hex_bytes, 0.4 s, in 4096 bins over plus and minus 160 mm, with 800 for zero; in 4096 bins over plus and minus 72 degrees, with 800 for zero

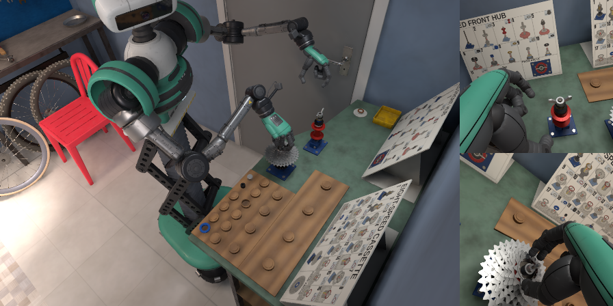R 105 842 791, 1 100 1, 70 0 -71, 35, tips 15 22 124, 24 70 125, 7 73 126, -10 40 66, -22 40 59. L 243 724 977, -19 90 -38, -89 1 46, 40, tips 15 -9 117, 15 -85 118, 6 -43 75, -9 -40 66, -21 -39 60. Base. Camera 995, -8 74 67, 99 10 0

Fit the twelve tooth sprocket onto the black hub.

6E67FB7F7800800800A2D7FF8128018008008007F07E180180080080080080080080080080080080080094D800800800800800800800800800800800800800800800800800800
